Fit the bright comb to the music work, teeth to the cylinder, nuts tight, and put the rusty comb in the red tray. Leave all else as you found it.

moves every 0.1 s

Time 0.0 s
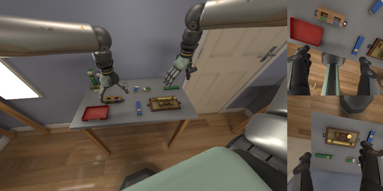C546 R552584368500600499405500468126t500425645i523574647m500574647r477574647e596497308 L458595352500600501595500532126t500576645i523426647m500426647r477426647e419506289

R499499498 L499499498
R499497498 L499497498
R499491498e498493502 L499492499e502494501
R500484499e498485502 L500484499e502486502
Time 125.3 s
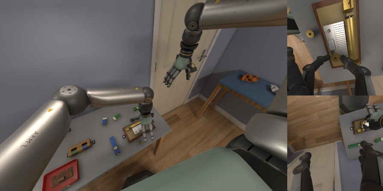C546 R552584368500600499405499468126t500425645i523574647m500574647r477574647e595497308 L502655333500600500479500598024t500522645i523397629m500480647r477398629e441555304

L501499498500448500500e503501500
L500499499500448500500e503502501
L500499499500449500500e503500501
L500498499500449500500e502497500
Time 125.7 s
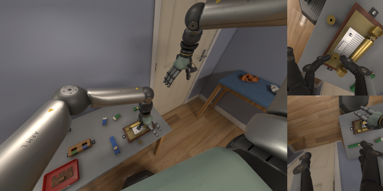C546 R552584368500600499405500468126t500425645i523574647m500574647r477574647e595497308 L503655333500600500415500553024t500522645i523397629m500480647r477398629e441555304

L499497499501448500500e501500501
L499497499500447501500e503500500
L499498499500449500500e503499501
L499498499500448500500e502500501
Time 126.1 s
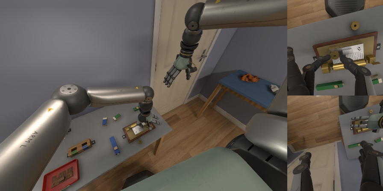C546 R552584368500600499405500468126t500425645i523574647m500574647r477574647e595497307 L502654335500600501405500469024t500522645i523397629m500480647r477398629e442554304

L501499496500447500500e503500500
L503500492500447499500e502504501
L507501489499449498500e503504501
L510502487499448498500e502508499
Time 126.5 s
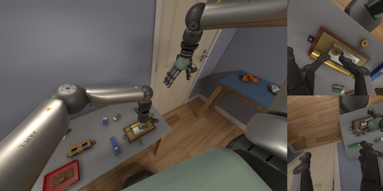C546 R553584367500600499405500468126t500425645i523574647m500574647r477574647e597497307 L503654334500600500454500411022t500520644i523397629m500480647r477398629e442554303

L510502490500451499500e503514500
L501501499500468500500
hold
hold
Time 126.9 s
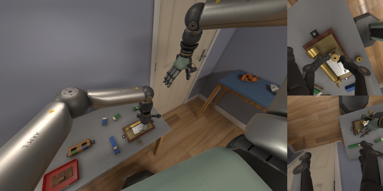C546 R552584368500600499405499468126t500425645i523574647m500574647r477574647e595497308 L502654334500600500491500400023t500521645i523397629m500480647r477398629e441558304

hold
hold
hold
L501498498
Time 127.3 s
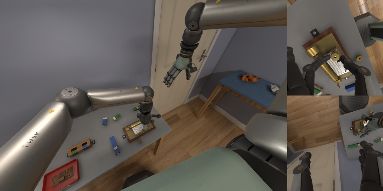C546 R552584368500600499405500468126t500425645i523574647m500574647r477574647e595497308 L503654334500600500491500400024t500522645i523397629m500480647r477398629e441558304

hold
L500499498
hold
hold
hold
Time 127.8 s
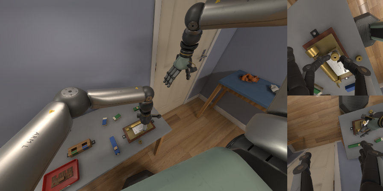C546 R552584368500600499405500468126t500425645i523574647m500574647r477574647e595497308 L503654334500600500491500400024t500522645i523397629m500480647r477398629e441557304

Lt500497500m500504500
L499499499500501500500t500495500m500506500
L499499499500502500500m500502500
L499499498500503500500t500498499i500501501m500506498
L500500498500507499500t500494497i500505504m500513494r500505504
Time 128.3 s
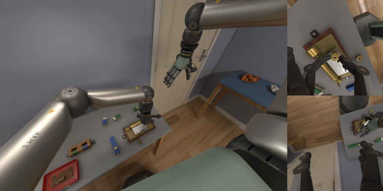C546 R552584368500600499405500468126t500425645i523574647m500574647r477574647e595497308 L503654334500600500488500401020t500519645i523398629m500481648r477398629e441557304

L500500499500515499500t500490495i500506505m500520491r500506505
L500499498500531500500i500506505m500518492r500506505
L500499498500546500500t500495498i500506505m500509497r500506505e507485500
L500501497500554500500t500500501i500506505m500505499r500506505
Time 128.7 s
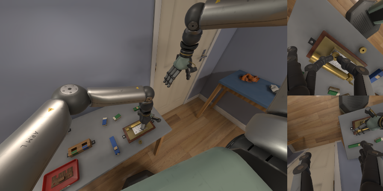C546 R552584368500600499405500468126t500425645i523574647m500574647r477574647e595497308 L503654334500600500447500415007t500513642i523404635m500488644r477404634e442553304

L499502497500555500500t500500501i500507505m500506499r500507505
L499502497500554500500i500504503m500507498r500504503e508484500
L499503497500555500500t500498500i500501501m500508497
L499503497500556500500i500502501m500509496r500502501e505492500
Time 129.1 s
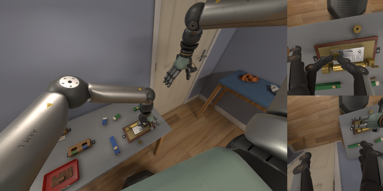C546 R552584368500600499405500468126t500425645i523574647m500574647r477574647e595497308 L503653334500600501402500482007t500513642i523409639m500488645r477409639e445546304

L499503498499554500500t500496499i500501500m500510496e501501501
L499503498499555500500m500511495r500502501e500503501
L499503498500555499500t500495498i500504502m500513494r500504502e500501500
L499503498500555499500t500494498i500507504m500514494r500505503e499505500
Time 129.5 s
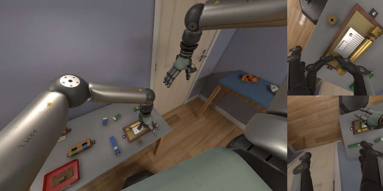C546 R552585368500600499405500468126t500425645i523574647m500574647r477574647e595498308 L503654334500600500415500552007t500513642i523411639m500488645r477412640e446545304

L499503498500554500500r500506503e501507500
L499503499500555500500i500507503r500506503e503501500
L500503499499555500500e504502500
L500503499499556500500i500505502r500505502e500504501
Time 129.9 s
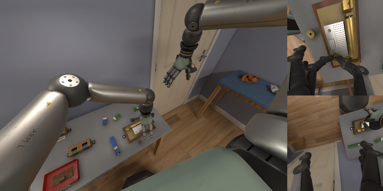C546 R552584368500600499405500468126t500425645i523574647m500574647r477574647e595498308 L503654333500600501480499598007t500513642i523419643m500489645r477418643e446545304

L500503499499556499500e501504500
L500503499500556499500e501502500
L501503498500555499500e501505500
L501503498500554500500e500506501
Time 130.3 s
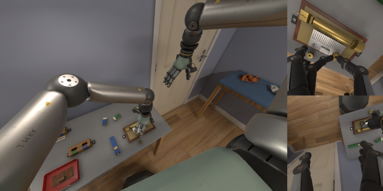C546 R552584368500600499405500468126t500425645i523574647m500574647r477574647e595497308 L502654334500600500567500574007t500513642i523422645m500488645r477422645e445545304

L501503498499554500500e501504501
L501503498499555500500e504502500
L501503498500555499500e502502500
L501503497500555499500e502501500
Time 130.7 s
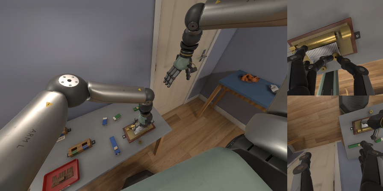C546 R552585368500600499405500468126t500425645i523574647m500574647r477574647e595497308 L502654334500600500600500502007t500513642i523422645m500488645r477422645e445545304

L501503497499555500500e504503500
L501503497499554500500e503507500
L501503497500555500500
L501503496500555499500
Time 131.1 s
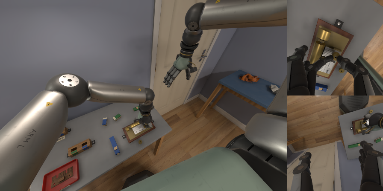C546 R552584368500600499405500468126t500425645i523574647m500574647r477574647e595497308 L503654334500600500569500427007t500513642i523422645m500488645r477422645e446544303

L501503496500551500500
L500503496500532500500
L500503496499512500500
hold
